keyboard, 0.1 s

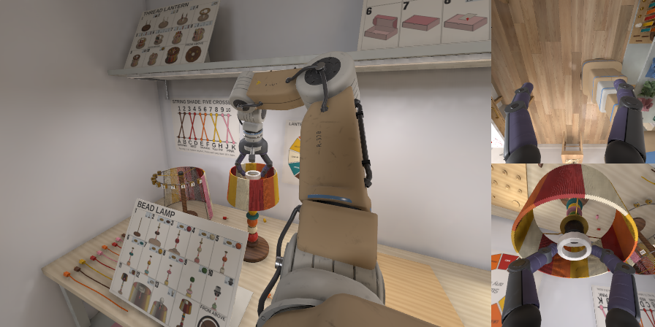R 29 256 637, 4 94 34, -99 0 12, 49, tips 0 -31 145, 0 34 146. L -517 298 -282, 0 100 0, 36 0 93, 126, tips 0 75 146, 0 -74 147. Base. Head -69 19. Camera 595, 0 33 95, 100 0 0

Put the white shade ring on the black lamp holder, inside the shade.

R> f4 w1 x15
